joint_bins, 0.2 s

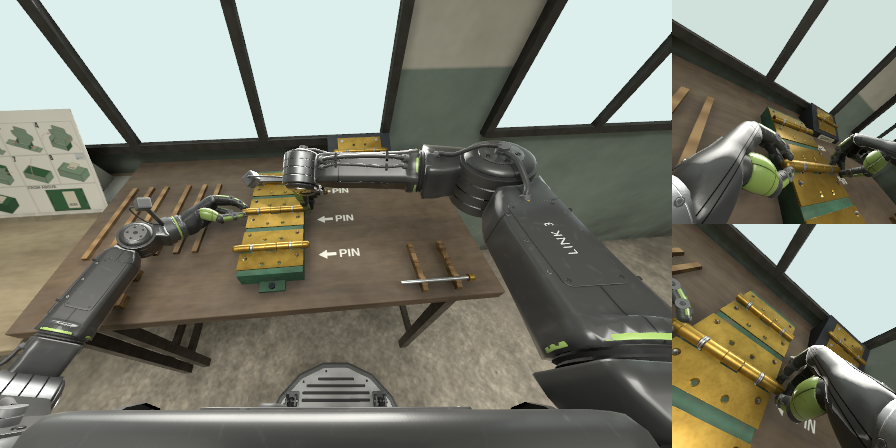R joints 90 4 -97 85 53 -77 83, 531 81 878, 1 -2 -100, 100 7 1, 1, tips 12 36 123, 22 60 126, 4 43 121, -10 43 56, -22 42 51. L joints 11 50 -11 91 118 -41 10, 512 255 874, 9 -96 -28, -100 -9 0, 6, tips 16 -38 123, 24 -59 124, 6 -60 124, -10 -43 56, -22 -41 51. Torso joints 354. Base. Head 0 50. Camera 97 3 1318, 64 0 -77, 0 -100 0

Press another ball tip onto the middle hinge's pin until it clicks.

128 128 128 128 128 128 128 0 128 128 128 128 128 128 128 128 128 128 128 128 128 128 128 129 127 128 127 128 128 128 0 128 128 128 128 128 128 128 128 128 128 128 128 128 128 128 128 128 128 128 128 128
